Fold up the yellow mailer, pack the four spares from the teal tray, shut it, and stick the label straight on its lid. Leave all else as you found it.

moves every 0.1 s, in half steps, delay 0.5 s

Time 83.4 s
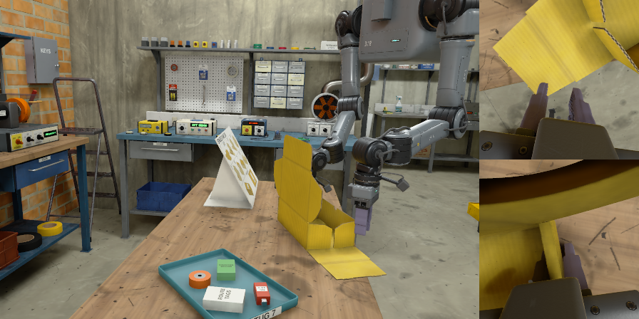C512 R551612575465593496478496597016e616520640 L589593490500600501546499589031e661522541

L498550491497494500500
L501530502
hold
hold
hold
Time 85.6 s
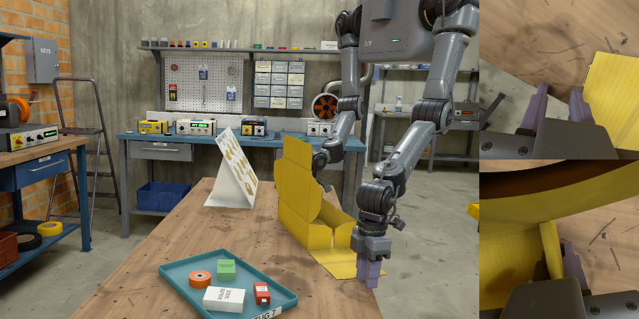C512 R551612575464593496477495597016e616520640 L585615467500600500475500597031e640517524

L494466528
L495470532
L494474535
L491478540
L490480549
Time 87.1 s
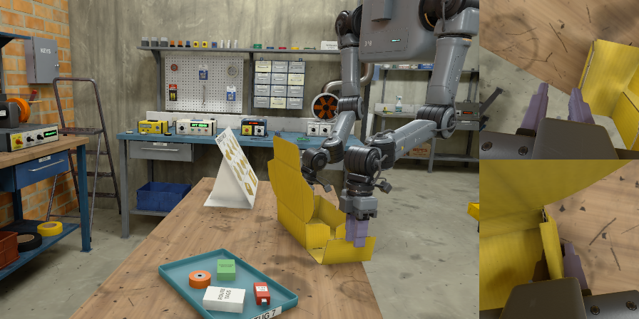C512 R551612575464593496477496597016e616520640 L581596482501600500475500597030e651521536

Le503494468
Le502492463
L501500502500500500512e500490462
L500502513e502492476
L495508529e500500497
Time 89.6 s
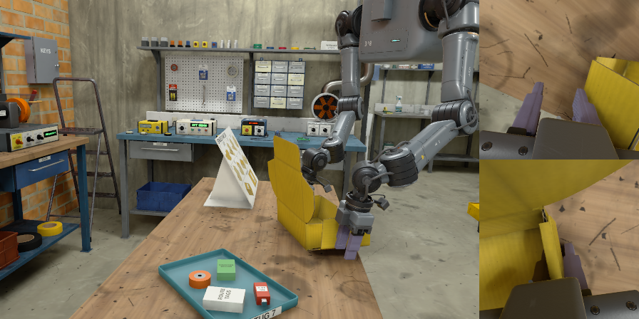C512 R551612575464593496478495597016e616520640 L576604488483598512475484596041e654517518

L489494554513496513500
L486502560
L486510560501500502500
L489520551
L490530533489500496500
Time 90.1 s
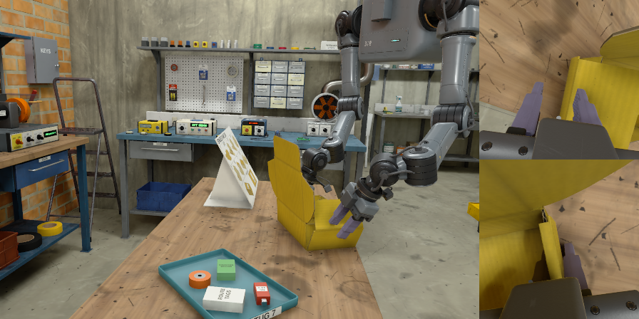C512 R551612575464593496478495597016e616520640 L573593499458585532477456587042e656520527

L491536517474500493500
L491536505463500491500
L493534501459500489500
L492534499459500489500
L492534499459498489487
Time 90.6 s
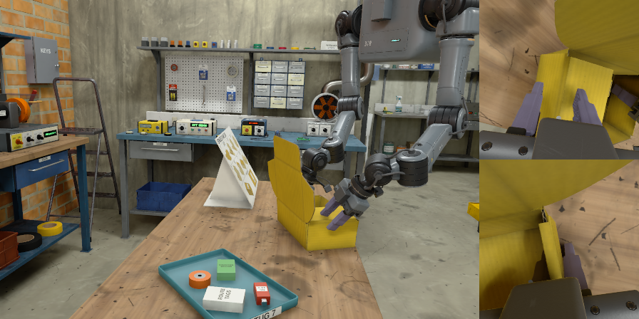C512 R551612575464593496478495597016e616520640 L569594514452580535478450584042e658521536

L496534488461498490500
L502532473468498492476
L505524471478498494500
L504512479
hold
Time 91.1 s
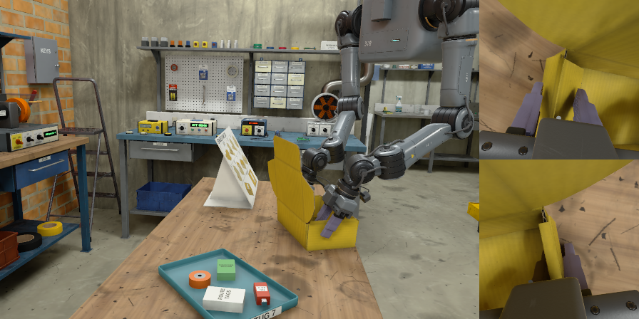C512 R551612575464593496478495597016e616520640 L566602516459590512476476594042e666521541

hold
L504508492
L508518494
L511524494
L512528496499498498494
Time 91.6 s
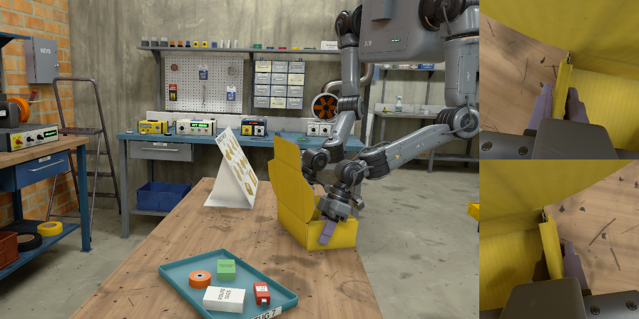C512 R551612575464593496478495597016e616520640 L565609514465593487475504597020e666521535

L515528496
L513526497
L512524499500500503500
hold
hold
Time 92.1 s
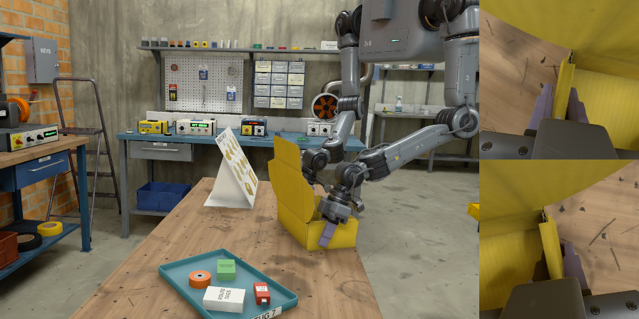C512 R551612575464593496478495597016e616520640 L565611513465593487475504597019e666521534

L514528499498502504495
L517534502
L520538502
L522542503
L522542503
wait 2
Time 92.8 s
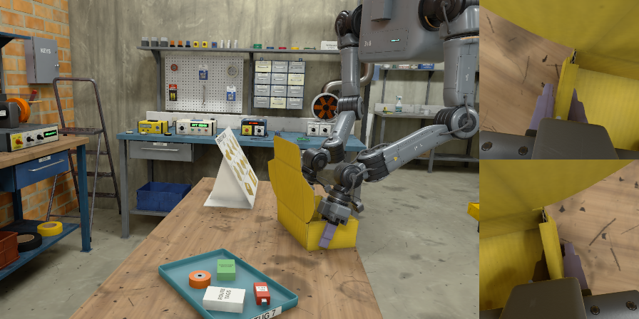C512 R551612575464593496478495597016e616520640 L566612513467593486474505596017e665521535

L524544504
L526548505
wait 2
R505520506 L520538502
R507526509 L516530500
R510532513 L510520500
R512536516 L506512498
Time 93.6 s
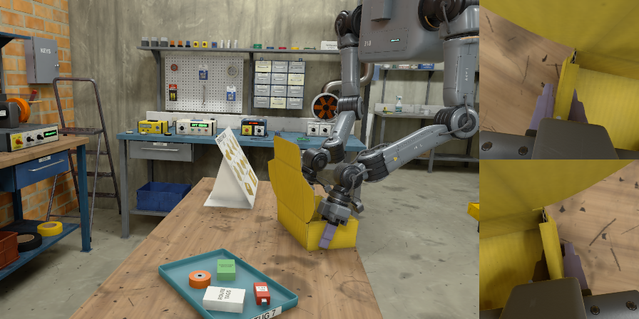C512 R551612575463593496478495597016e616520640 L566612513467593486474505596017e665521535

R512536516 L505510496
hold
hold
L507502502500500500500
hold
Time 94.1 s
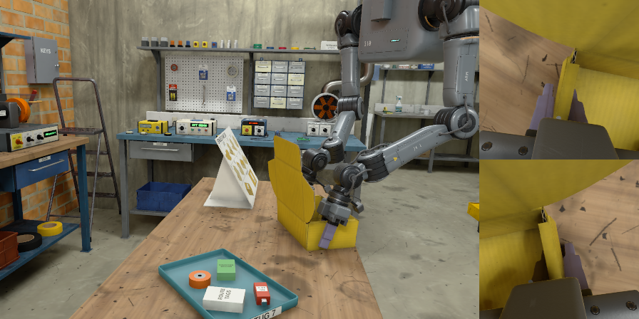C512 R551612575464593496478496597017e616520640 L566612513468594487474505596017e665521535

L504504502
hold
L505502503500500500500
hold
hold
hold
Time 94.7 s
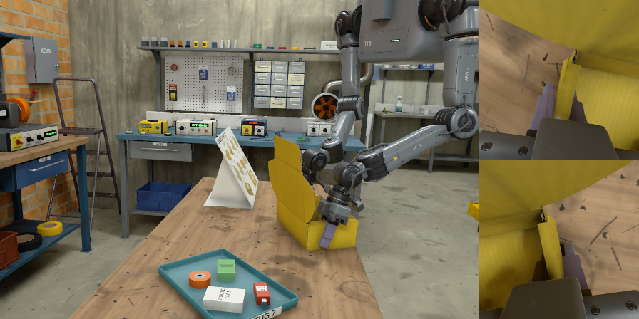C512 R551612575465594496478496597016e616520640 L566612513469594487474505596016e665521535

hold
L505502503500500500500
hold
hold
hold
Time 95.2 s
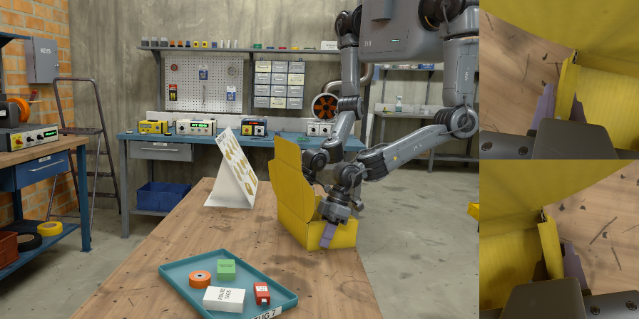C512 R551612575465594496478496597016e616520640 L566612513469594488474504596015e664521535

hold
hold
R508532514 L504506502498500501500
R506526511 L504516499495500507500
R505522509 L507524499495500509500
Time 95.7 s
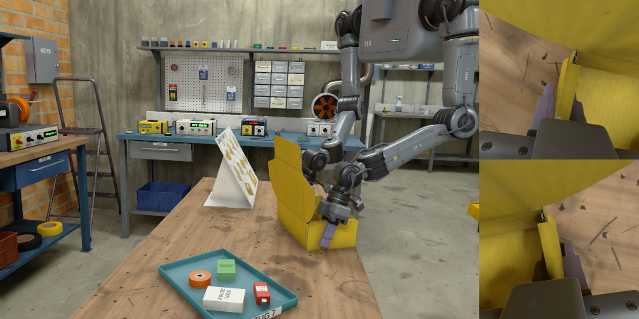C512 R551612575465594496478496597016e616520640 L566612513469594488474504596015e664521535

R502516506 L513532500495500507510
R501512504 L520536502
L524540504
L525544506
hold
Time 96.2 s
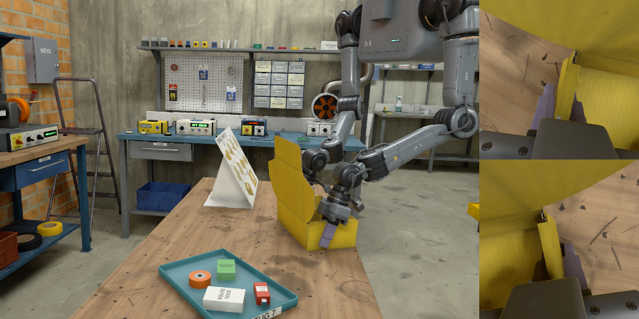C512 R551612575465594496478496597016e616520639 L566612513468594488474504596016e665521535

L523542507498500504491
hold
hold
hold
hold
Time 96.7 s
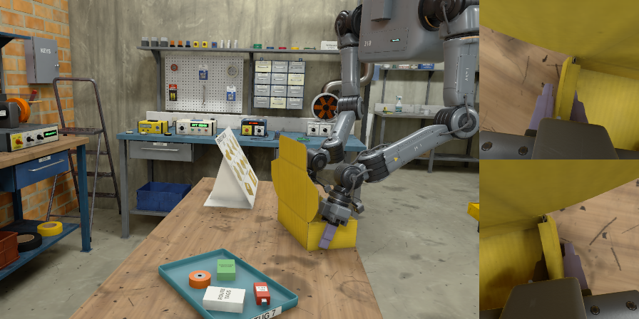C512 R551612575465593496478495597016e616520640 L566612513467593486474505596025e665521535

hold
hold
hold
hold
L515528503
L508516501499502508500
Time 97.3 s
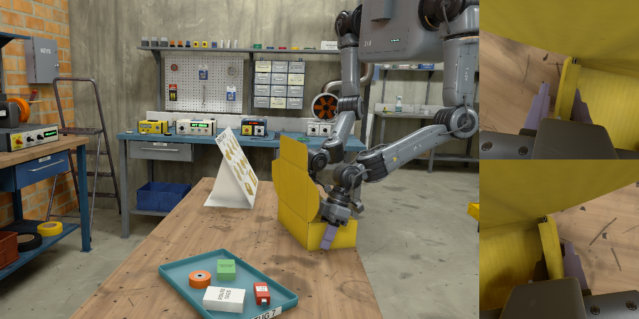C512 R551612575464593496478495597016e616520640 L566612513469594486474505596026e664521535

L502504499
L495494497497502510518
L495494497
hold
hold
hold
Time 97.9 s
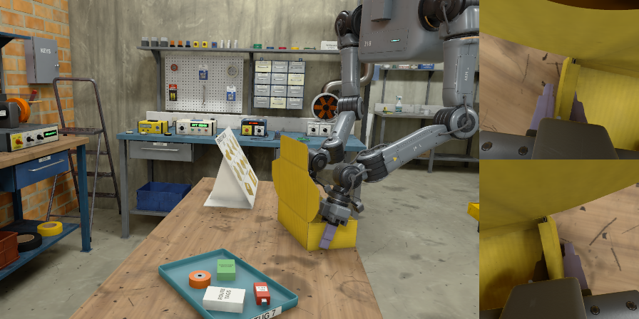C512 R551612575464593496478495597016e616520640 L566612513469594487474505597016e664521535

hold
R502512503498498504492 L503498500
R504506502500500503500 L507480502
R504498502501500502500 L514456505
R504498502 L519430505
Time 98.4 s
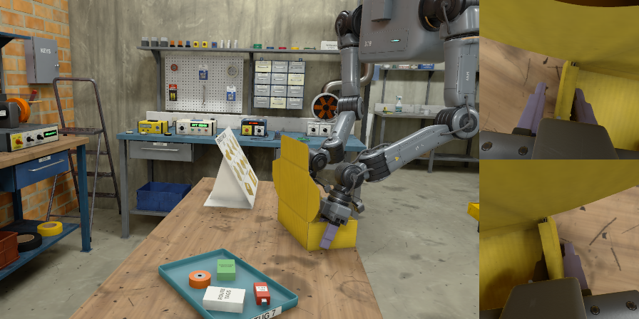C512 R551612575464593496478495597016e616520639 L565611512465593487475505597034e665521534

L523416507
R501502502501500502500 L521424504
L515446503
R498502501 L507472502
hold
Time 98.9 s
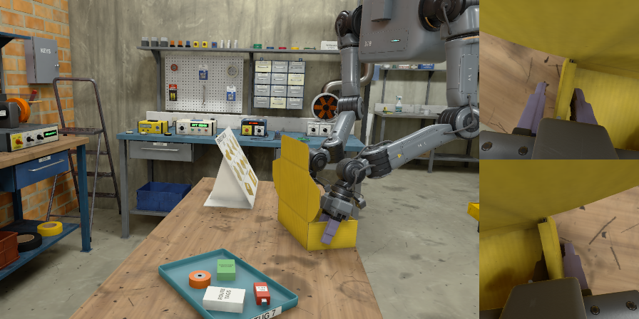C512 R551612575465594496478495597016e616520640 L567606513465593486475505597034e669521534

hold
hold
hold
hold
L497502500
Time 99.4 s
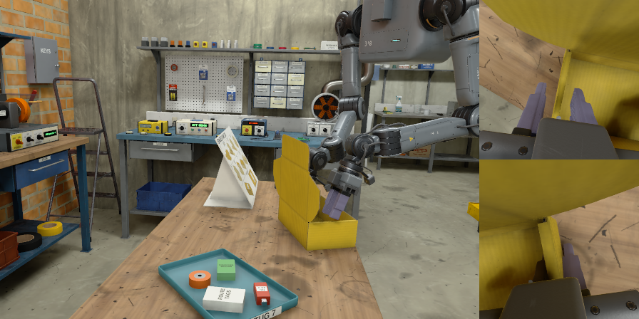C512 R552611575466594495478497597014e617520641 L571589514465593486475505597034e678519536

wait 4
Re475504514
R498502501e453506531
Re444504536
Re442502533
Re441498528
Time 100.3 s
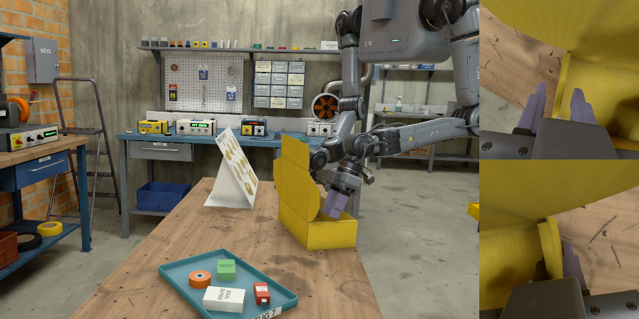C512 R551611575466594495477497597014e617520640 L571589514465593486475505597034e678520536

Re440494524
Re441492518
Re443490514
Re443488509
Re442486504
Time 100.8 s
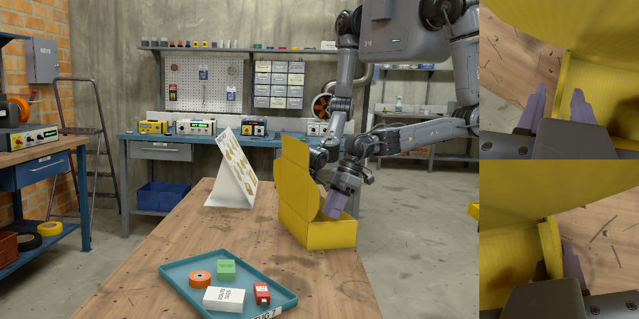C512 R551611575466594494478498597014e607521649 L571589514465593486475505597034e678520536

R498502504e456488499
R495502504505504503500e478492492
R495502504505508503500
R492502503505514503500
R491502505505518503500
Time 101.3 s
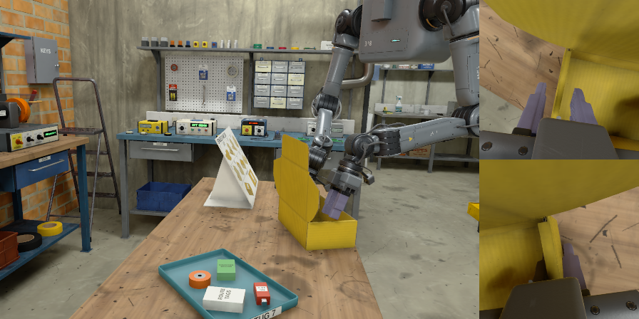C512 R552612575466594494478498597014e593519655 L571589514465593486475505597034e678520536

R488502504505522503500
R487502505505526503500
R487500503505528503500
R487500503505530503500
R486500501505532503500
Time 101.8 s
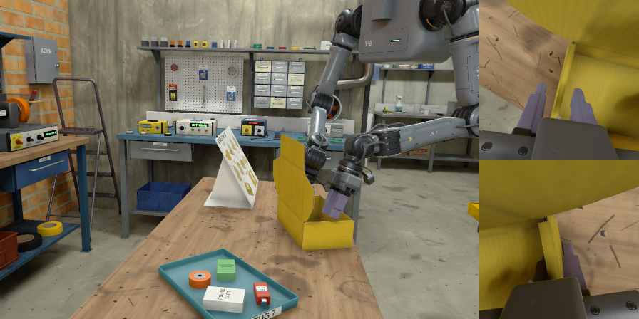C512 R551612575466594495481498598014e588518655 L571589514465593486475505597034e678520536

R486502498506532501500
R486502495506532501500
R488500494507530502500
R488500494506530501500
R489502493506530501500
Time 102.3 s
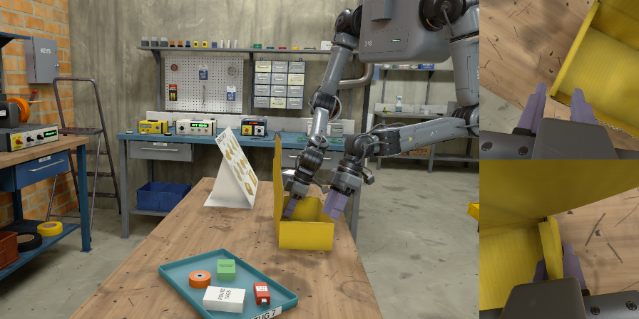C512 R548612576466594504505498600014e590518650 L571589514465593486475505597034e678520536

R491502492506526501500
R491500492506522501500e488484456
R491500495506520501500
R492500496506514501500
R498502497506510501500
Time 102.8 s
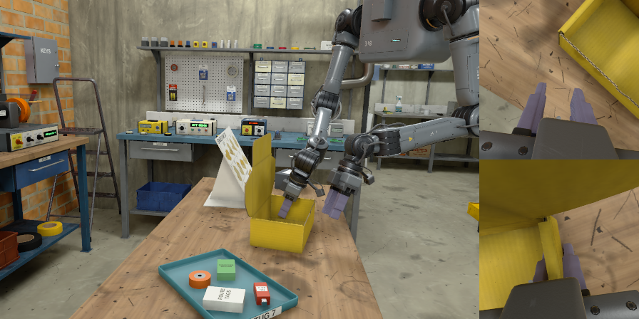C512 R544612574469594514533497594014e591516640 L571589514465593486475505597034e678520536

R499502498507506499500
R500500503506504498500
hold
hold
hold
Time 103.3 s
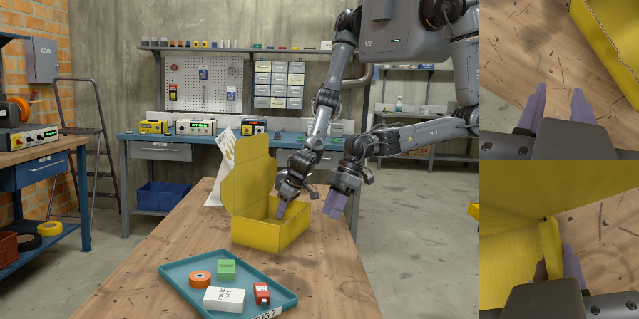C512 R542612572471594519550498586014e590514631 L571589514465593486475505597034e678520536

R500502503506502501521
hold
hold
hold
hold
hold
